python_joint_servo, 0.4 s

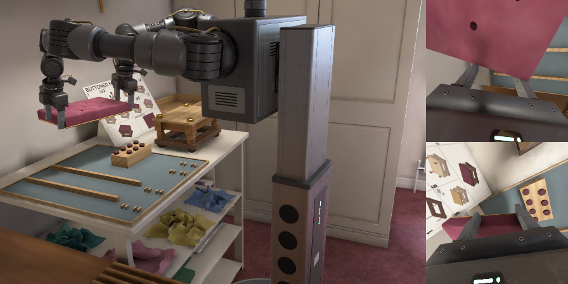R joints 102 -7 -116 53 -70 13 69, 677 -38 211, 24 -4 -97, -96 12 -24, 75. L joints 98 20 -105 55 -72 7 29, 717 260 212, 24 -3 -97, -96 14 -24, 75. Torso joints 776. Base. Camera -486 1045 575, 52 -78 -33, -84 -55 -3
right.servo_j([1.776, -0.121, -2.020, 0.918, -1.225, 0.219, 1.205])
right.gripper.move(0.075)
left.servo_j([1.712, 0.353, -1.841, 0.966, -1.249, 0.115, 0.505])
left.gripper.move(0.075)
torso.move(0.776)
base.move(0.000, 0.000, 0.000)

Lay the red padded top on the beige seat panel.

right.servo_j([1.778, -0.125, -2.015, 0.920, -1.222, 0.215, 1.215])
left.servo_j([1.713, 0.352, -1.834, 0.973, -1.248, 0.113, 0.519])
base.move(0.000, 0.000, -0.024)
